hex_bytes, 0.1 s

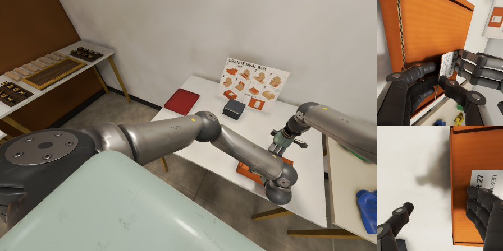R 458 682 371, 5 100 9, -49 10 -87, 90, tips 0 -55 145, 23 53 147, 0 53 147, -23 53 147. L 392 669 240, 43 70 57, 31 -71 63, 0, tips 0 5 143, 23 -16 146, 0 -9 143, -23 -16 146. Base. Head 32 53. Camera 786, 0 80 60, 100 0 0

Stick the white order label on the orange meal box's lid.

80782C7FD800800800490800800800800800800800800800800800800800800800800800800FFF800800800800800800800800800800800800800800800800800
